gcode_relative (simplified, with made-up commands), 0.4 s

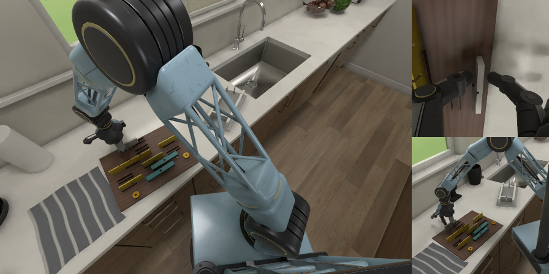R 478 557 968, 7 5 -100, 86 49 9, 21, tips 0 -23 176, 30 124 157, 0 21 178, -30 125 157. Camera 11 196 1676, 55 -6 -83, -11 -99 0

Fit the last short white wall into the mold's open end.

G91 G1 X-0.1 Y0.0 Z0.0 A0.0 B0.0 C0.0 S12.0
M100 (thumb) 0.0 5.0 -0.1
M100 (middle) 0.0 -4.9 -0.2
